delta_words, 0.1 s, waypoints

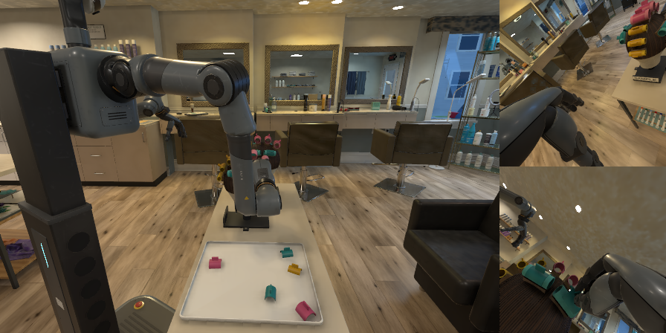R 26 289 853, 1 36 93, -11 -93 36, 0, tips 17 37 123, 24 54 124, 6 51 124, -14 43 56. L -394 235 1265, 0 100 0, -51 0 -86, 96, tips 17 13 122, 29 -106 123, 6 -107 125, -18 -107 121. Base. Camera 568, 0 30 95, 100 1 0

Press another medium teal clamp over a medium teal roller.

R left 4 down 6 away 14 ccw 1 tipright 2t502517493i499492497m500492495r500500501 L away 1 B500500500
